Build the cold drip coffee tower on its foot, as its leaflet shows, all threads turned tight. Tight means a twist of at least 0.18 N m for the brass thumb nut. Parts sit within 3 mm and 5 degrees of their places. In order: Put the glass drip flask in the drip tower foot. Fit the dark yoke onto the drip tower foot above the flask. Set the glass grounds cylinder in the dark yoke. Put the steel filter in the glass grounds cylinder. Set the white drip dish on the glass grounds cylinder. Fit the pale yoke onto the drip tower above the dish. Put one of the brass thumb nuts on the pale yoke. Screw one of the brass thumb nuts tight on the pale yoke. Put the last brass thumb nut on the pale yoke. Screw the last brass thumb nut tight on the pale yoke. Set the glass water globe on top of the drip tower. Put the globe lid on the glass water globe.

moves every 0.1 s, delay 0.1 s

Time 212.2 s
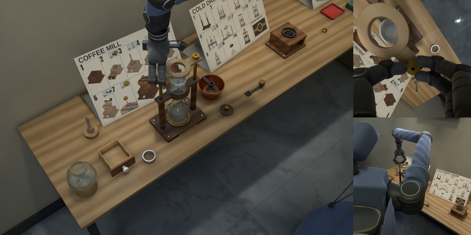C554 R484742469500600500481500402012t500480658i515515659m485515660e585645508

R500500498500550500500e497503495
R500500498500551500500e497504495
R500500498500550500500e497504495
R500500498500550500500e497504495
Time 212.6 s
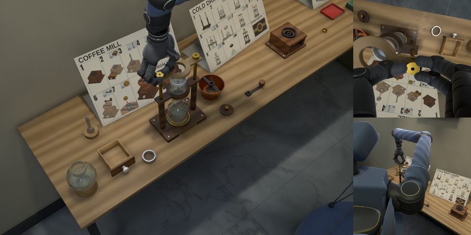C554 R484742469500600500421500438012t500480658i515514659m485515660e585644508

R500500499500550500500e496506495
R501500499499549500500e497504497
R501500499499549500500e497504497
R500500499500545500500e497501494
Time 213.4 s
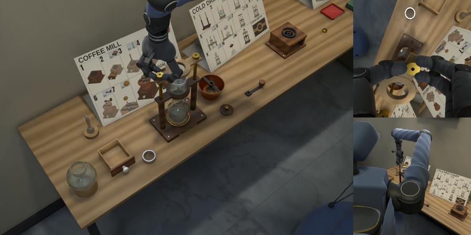C554 R484742469500600500413500550012t500480658i515514659m485515659e585641507

R501500499500510500500
hold
hold
R501499499500497500500t500506497i500497498m500495498e499498495
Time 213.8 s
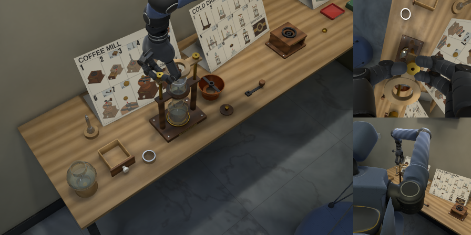C554 R484742469500600500420500560012t500480658i515514659m485515660e586638506

R501499499500493500500t500502499i500498499m500498499e499493492
R501498499500489500500t500499500i500501500m500501500e500491492
R502498499500484500500t500498500i500502500m500502500
R502498499500475500500t500497500i500503500m500503500e500492492
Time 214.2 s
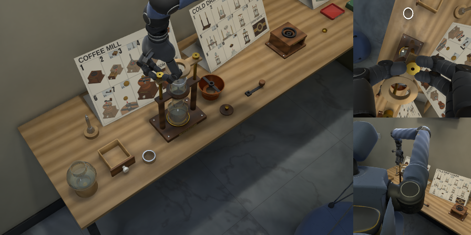C554 R484741469500600500412500547015t500478658i515516659m485516660e586633504

R502497499500465500500t500496500i500504500m500504500
R502497498500456501500t500496500i500506500m500507500
R501497499500450501500t500499500i500506500
R501498500500446500500i500504500
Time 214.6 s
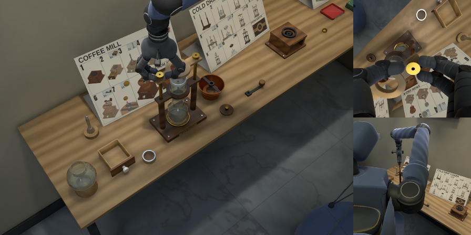C554 R484741469500600500400500499024t500475658i515521660m485521660e587629502

R501499499500445500500i500501500
R501498499500444500500
R501498500500443500500m500499500e500485482
R500498500500442500500
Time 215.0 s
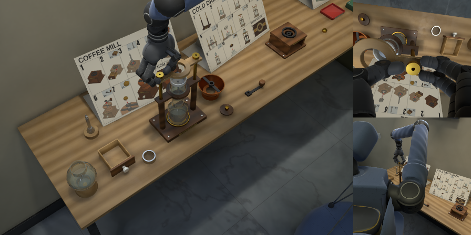C554 R484741469500600500432500427026t500475658i515523660m485524660e589623499

R500498498500442501500
R500498498500443501500e501486481
R501499499500447501500
R501498499500450500500e499495487
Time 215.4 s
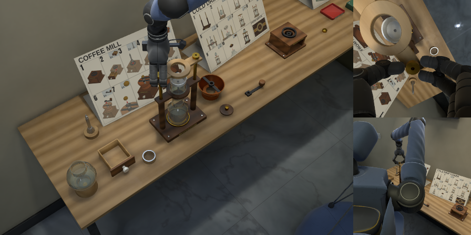C554 R484741469500600500508500400025t500475658i515523660m485523660e590615492

R501499499500451500500e497503495
R500498499500451501500e496506498
R500499499500451501500e496506498
R500498498500451500500e496507497
